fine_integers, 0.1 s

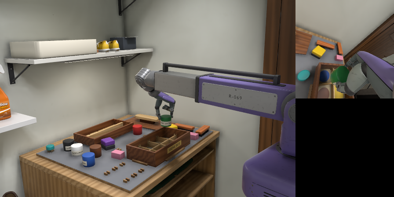R 703 -82 157, 1 0 -100, -37 -93 0, 24, tips 15 15 122, 15 76 123, 7 33 70, -8 28 64, -17 31 56. Base. Camera -205 810 535, 74 -63 -22, -66 -75 -3
70252,-8188,15668,-30849,5874,-116,2405,1504,1522,12209,1529,7601,12293,656,3252,7025,-814,2818,6438,-1705,3119,5627,0,0,0

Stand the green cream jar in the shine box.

66637,-11019,14791,-30413,8076,46,903,1644,3017,11913,1665,6131,12112,654,3236,7049,-828,2816,6333,-1663,3119,5698,17,20,0
